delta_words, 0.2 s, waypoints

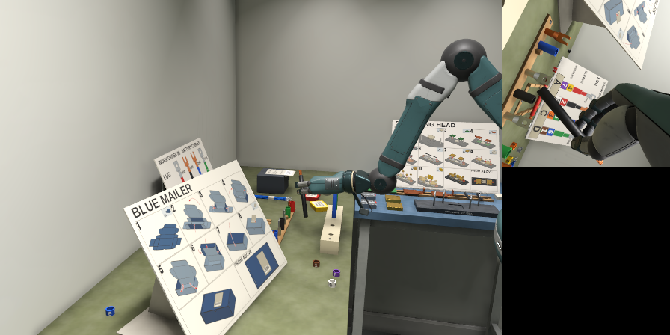R 159 377 1223, -46 30 83, -89 -16 -43, 9, tips 15 34 125, 24 58 125, 6 58 126. Base. Camera 1339, 0 25 97, 100 0 0

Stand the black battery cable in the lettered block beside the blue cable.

R right 23 up 2 near 11 tipaway 9 ccw 1 tipleft 2 close 9t500509497i499497499m500497499 B500500500
